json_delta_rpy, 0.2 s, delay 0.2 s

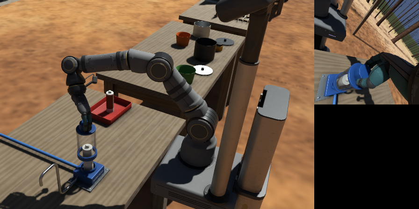R 449 168 262, 0 0 -100, -72 70 0, 36, tips 13 14 104, 18 63 105, 4 62 105. Base. Camera -116 993 1003, 28 -79 -55, -92 -38 7

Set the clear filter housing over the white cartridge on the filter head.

{"arm": {"position": {"x": 0.4, "y": 0.5, "z": -15.3}, "rotation": {"roll": 0.0, "pitch": 0.0, "yaw": 8.5}, "grip": 0.26}}
